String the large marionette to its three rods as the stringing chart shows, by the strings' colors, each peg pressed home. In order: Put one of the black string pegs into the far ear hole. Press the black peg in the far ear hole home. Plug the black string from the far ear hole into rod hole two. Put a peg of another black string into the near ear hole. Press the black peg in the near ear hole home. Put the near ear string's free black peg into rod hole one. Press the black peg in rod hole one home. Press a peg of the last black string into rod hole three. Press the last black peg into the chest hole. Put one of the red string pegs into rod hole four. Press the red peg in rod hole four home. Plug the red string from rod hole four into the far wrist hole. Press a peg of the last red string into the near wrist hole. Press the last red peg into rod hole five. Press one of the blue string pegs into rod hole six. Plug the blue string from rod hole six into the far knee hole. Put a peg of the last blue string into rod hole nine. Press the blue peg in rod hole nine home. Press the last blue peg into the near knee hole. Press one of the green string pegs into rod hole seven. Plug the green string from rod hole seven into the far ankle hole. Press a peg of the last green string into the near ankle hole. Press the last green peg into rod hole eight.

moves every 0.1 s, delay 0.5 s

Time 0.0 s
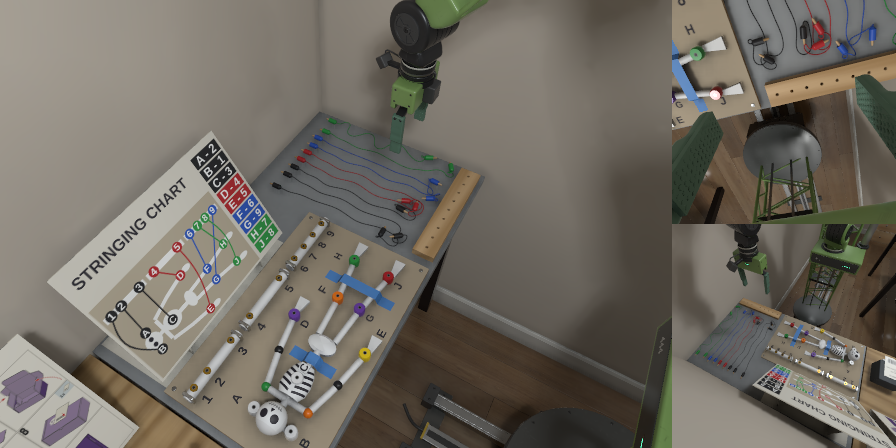C553 R536668441500600500551500586104e589521382

hold
B495500499
B484500496
B469500492
B457500489
B451499488
B452499488
B459499489
B472499493
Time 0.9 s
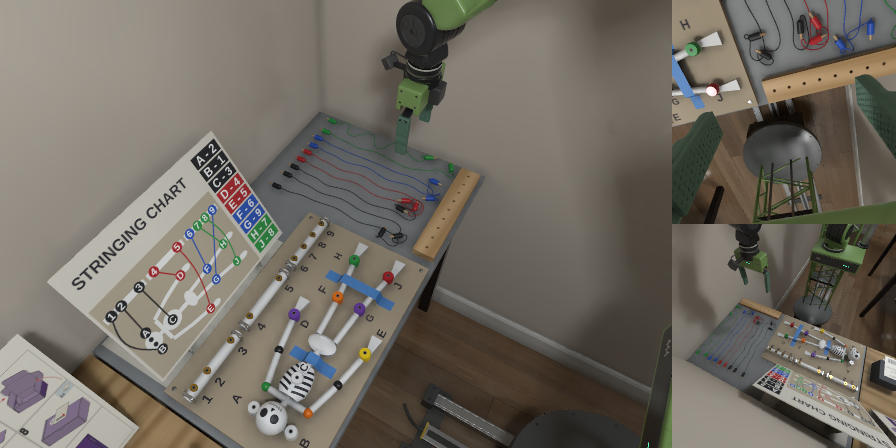C553 R543669439500600500552500585104e596521380

B488499497
hold
hold
hold
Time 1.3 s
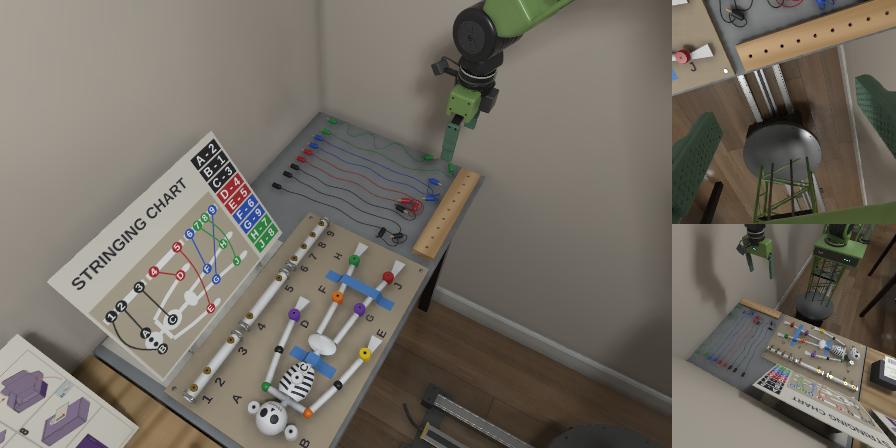C553 R566668433500600500555500583104e617521372

hold
hold
hold
hold
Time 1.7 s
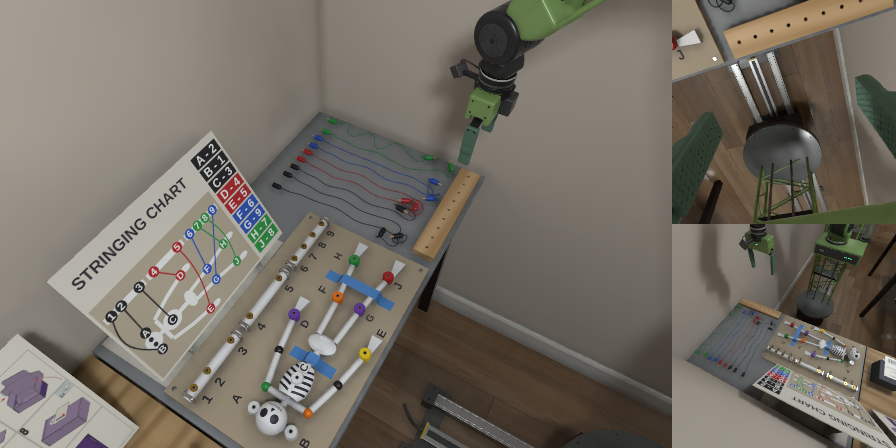C553 R569669433500600500556500583104e620521371

R500503500
R500508500e500508500
R500515500e501515499
R500520500e500520499
R500523500e499522501
